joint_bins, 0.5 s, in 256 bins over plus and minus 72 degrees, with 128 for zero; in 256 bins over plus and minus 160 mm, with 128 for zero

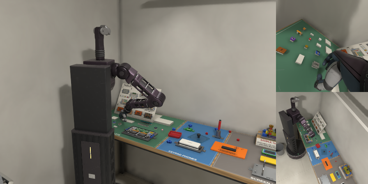R joints 11 54 -69 124 10 -41 28, 270 -86 31, 1 1 -100, 63 78 2, 17, tips 14 19 91, 14 60 91, 6 37 63, -8 34 56, -18 33 50. Torso joints 789. Base. Camera -1351 -612 754, 94 23 -27, 24 -97 1

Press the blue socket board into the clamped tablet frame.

156 106 108 107 158 131 95 53 128 128 128 128 128 128 128 128 128 128 128 128 128 128 128 128 128 128 128
